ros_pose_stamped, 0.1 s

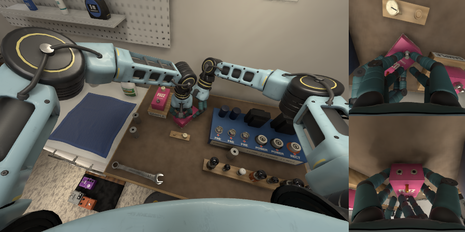R 504 -123 31, -29 35 -89, -77 -63 0, 54, tips 19 -35 131, 19 35 131, -19 35 131, -19 -36 131. L 474 -68 60, 8 -2 -100, 18 98 0, 12, tips 19 14 131, 19 -14 131, -19 -14 131, -19 13 131. Base. Camera 125 -7 550, 56 -5 -83, -9 -100 0
right_pose: {position: {x: 0.5035, y: -0.1228, z: 0.0309}, orientation: {x: -0.879, y: 0.415, z: 0.212, w: 0.101}}
right_gripper: {position: 0.0542}
right_thumb: {thumb_x: 0.0186, thumb_y: -0.0352, thumb_z: 0.1305}
right_index: {index_x: 0.0186, index_y: 0.0352, index_z: 0.1311}
right_middle: {middle_x: -0.0186, middle_y: 0.0349, middle_z: 0.1310}
right_ring: {ring_x: -0.0186, ring_y: -0.0355, ring_z: 0.1311}
left_pose: {position: {x: 0.4737, y: -0.0683, z: 0.0604}, orientation: {x: 0.090, y: 0.995, z: -0.004, w: 0.040}}
left_gripper: {position: 0.0119}
left_thumb: {thumb_x: 0.0186, thumb_y: 0.0138, thumb_z: 0.1308}
left_index: {index_x: 0.0186, index_y: -0.0144, index_z: 0.1312}
left_middle: {middle_x: -0.0186, middle_y: -0.0135, middle_z: 0.1312}
left_ring: {ring_x: -0.0186, ring_y: 0.0134, ring_z: 0.1313}
base: {forward: 0.0000, left: 0.0000, turn_left: 0.000}

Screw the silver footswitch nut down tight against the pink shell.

right_pose: {position: {x: 0.5035, y: -0.1228, z: 0.0302}, orientation: {x: -0.879, y: 0.415, z: 0.212, w: 0.101}}
right_gripper: {position: 0.0389}
right_thumb: {thumb_x: 0.0186, thumb_y: -0.0211, thumb_z: 0.1285}
right_index: {index_x: 0.0186, index_y: 0.0123, index_z: 0.1261}
right_middle: {middle_x: -0.0186, middle_y: 0.0121, middle_z: 0.1260}
right_ring: {ring_x: -0.0186, ring_y: -0.0133, ring_z: 0.1270}
left_pose: {position: {x: 0.4723, y: -0.0732, z: 0.0578}, orientation: {x: 0.219, y: 0.975, z: -0.009, w: 0.039}}
left_gripper: {position: 0.0116}
left_thumb: {thumb_x: 0.0186, thumb_y: 0.0139, thumb_z: 0.1315}
left_index: {index_x: 0.0186, index_y: -0.0143, index_z: 0.1308}
left_middle: {middle_x: -0.0186, middle_y: -0.0132, middle_z: 0.1312}
left_ring: {ring_x: -0.0186, ring_y: 0.0130, ring_z: 0.1312}
